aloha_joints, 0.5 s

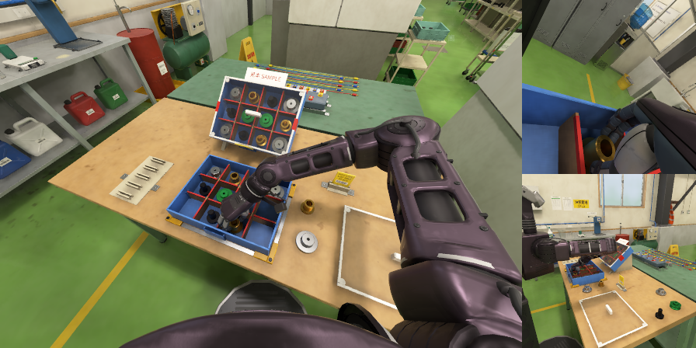R joints 90 23 -115 112 116 -30 -55, 329 77 38, -1 14 -99, -49 86 12, 28, tips 12 18 104, 20 59 105, 5 59 106, -8 36 47, -18 35 43. Torso joints 636. Base. Head 0 52. Camera 127 -1 530, 62 0 -79, 0 -100 0
[1.563, 0.408, -2.014, 1.953, 2.016, -0.527, -0.964, 0.35, 0.012, 0.018, 0.104, 0.020, 0.059, 0.105, 0.005, 0.059, 0.106, -0.008, 0.036, 0.047, -0.018, 0.035, 0.043, 0.636, 0.000, 0.000, 0.000, 0.000, 0.907]

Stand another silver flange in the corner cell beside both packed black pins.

[1.574, 0.411, -2.010, 1.960, 2.021, -0.532, -0.958, 0.44, 0.012, 0.015, 0.104, 0.020, 0.062, 0.105, 0.005, 0.063, 0.106, -0.008, 0.034, 0.050, -0.018, 0.033, 0.047, 0.633, 0.000, 0.000, 0.000, 0.000, 0.905]
